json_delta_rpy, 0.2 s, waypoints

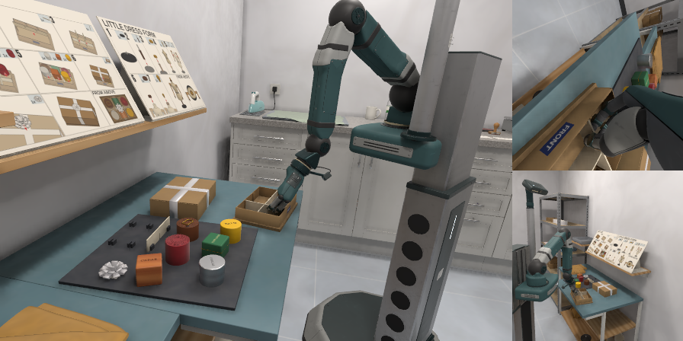R 231 409 39, 57 5 -82, -41 88 -23, 0, tips 16 40 124, 22 53 123, 4 52 120. Base. Camera -383 1076 439, 69 -65 -30, -67 -74 6

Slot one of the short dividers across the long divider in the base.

{"arm": {"position": {"x": -0.2, "y": -0.3, "z": -0.6}, "rotation": {"roll": 0.0, "pitch": 0.1, "yaw": 0.0}, "grip": 0.08, "thumb": {"thumb_x": 1.5, "thumb_y": -5.1, "thumb_z": -1.1}, "index": {"index_x": 0.0, "index_y": 4.9, "index_z": 0.0}, "middle": {"middle_x": -0.5, "middle_y": 7.5, "middle_z": 2.5}}, "base": {"forward": -0.3, "left": 0.0, "turn_left": 0.0}}
